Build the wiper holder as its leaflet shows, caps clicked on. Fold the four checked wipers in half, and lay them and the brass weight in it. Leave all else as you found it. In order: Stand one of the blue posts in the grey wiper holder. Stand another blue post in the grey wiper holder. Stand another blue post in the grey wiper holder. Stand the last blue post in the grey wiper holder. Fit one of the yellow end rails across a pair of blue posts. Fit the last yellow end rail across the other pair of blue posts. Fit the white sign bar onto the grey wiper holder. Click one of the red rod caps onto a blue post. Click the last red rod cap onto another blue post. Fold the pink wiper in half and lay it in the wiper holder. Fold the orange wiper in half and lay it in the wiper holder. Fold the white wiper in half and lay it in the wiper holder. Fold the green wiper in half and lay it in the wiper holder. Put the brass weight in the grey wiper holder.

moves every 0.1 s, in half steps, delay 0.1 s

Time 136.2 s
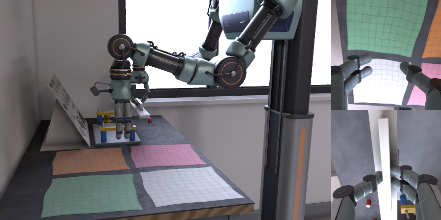C511 R468574644500600500402500479006t500489644i512512646m488512646e543531666 L468568489499600500473500596045t500532645i512469647m488470646e545527506

R436498491
R439496491
R436496491500498503500
R437496492
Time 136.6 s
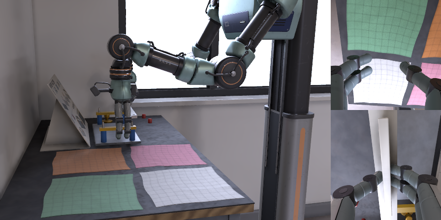C511 R454574642501600500402501478006t500489644i512512646m488512646e531530657 L468568489499600500473500596045t500532645i512469647m488470646e545527506

R437496492
R441496491
R446496492t500524486i500478489m500478489
R457496494501498501500
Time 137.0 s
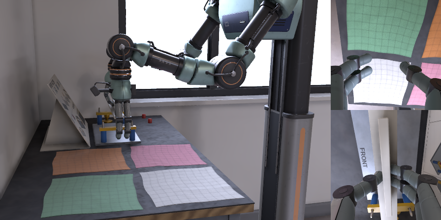C511 R441575641500600499403500478006t500489644i512512646m488512646e520526650 L468568489499600500473500596045t500532645i512469647m488470646e545527506

R469496496
R484496500
hold
hold
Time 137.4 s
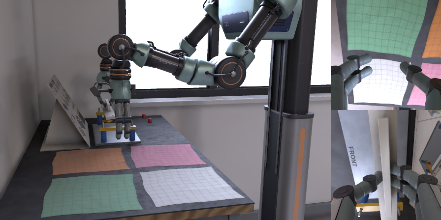C511 R434575640500600500403500477006t500489644i512512646m488512646e513522646 L468568489499600500473500596045t500532645i512469647m488470646e545527506

hold
hold
R497498497499500501500
R490498496
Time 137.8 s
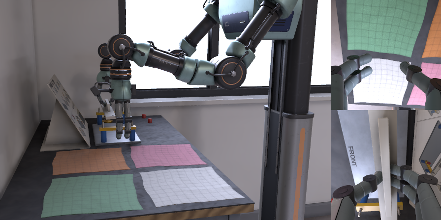C511 R434575640500600500403500477006t500489644i512512646m488512646e513522646 L468568489499600500473500596045t500532645i512469647m488470646e545527506

R483500493499500504500
R477500490500500506500
R475502492500500506500
R475500492500500506500
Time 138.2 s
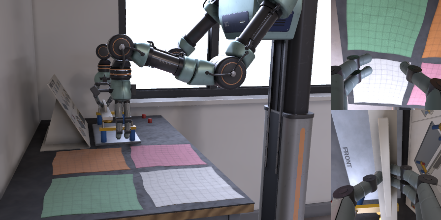C511 R430576639498600499403498477006t500489644i512512646m488512646e511521644 L468568489499600500473500596045t500532645i512469647m488470646e545527506

R480500493499502504500
R486498495499502504500
hold
R501496499
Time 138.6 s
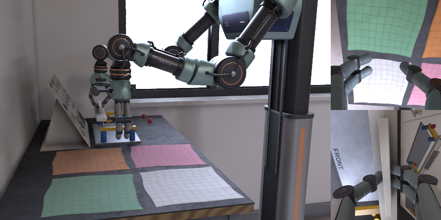C511 R425576638495600499403495478006t500489644i512512646m488512646e508518642 L468568489499600500473500596045t500532645i512469647m488470646e545527506

hold
hold
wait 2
R501498501500498500500
R501500501
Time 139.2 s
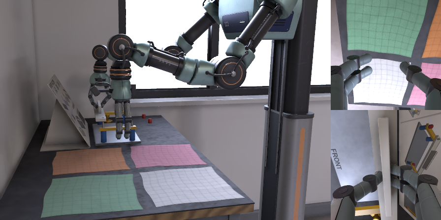C511 R425576638494600499403494478006t500489644i512512646m488512646e508519642 L468568489499600500473500596045t500532645i512469647m488470646e545527506

R502500504
hold
R503498500
R503502497
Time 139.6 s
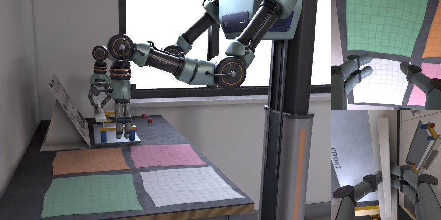C511 R425577638495600499403495477006t500489644i512512646m488512646e508518643 L468568489499600500473500596045t500532645i512469647m488470646e545527506

R504506498
R503508500
R504510501
R503512503
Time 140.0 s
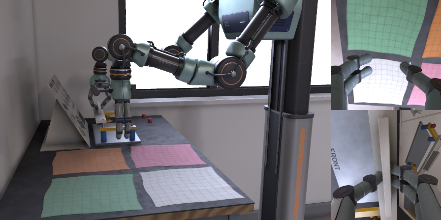C511 R425578638494600499403494477006t500489644i512512646m488512646e508518642 L468568489499600500473500596045t500532645i512469647m488470646e545527506

R501508501
R501508501
R503508503
R503508503
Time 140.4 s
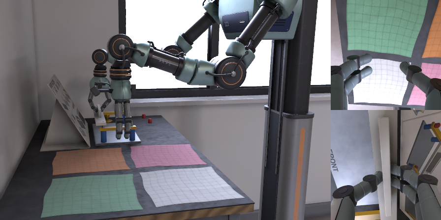C511 R425581638495600499403495477006t500489644i512512646m488512646e508518642 L468568489499600500473500596045t500532645i512469647m488470646e545527506

R501506501
R501510501
R501510501
R503510503
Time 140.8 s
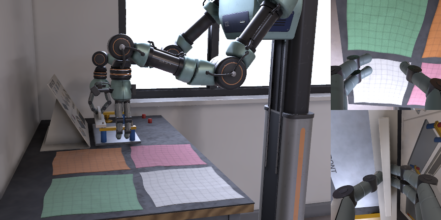C511 R425584638495600499403494477006t500489644i512512646m488512646e507518641 L468568489499600500473500596045t500532645i512469647m488470646e545527506

R503496503t500524488i500477489
hold
R501498501
hold
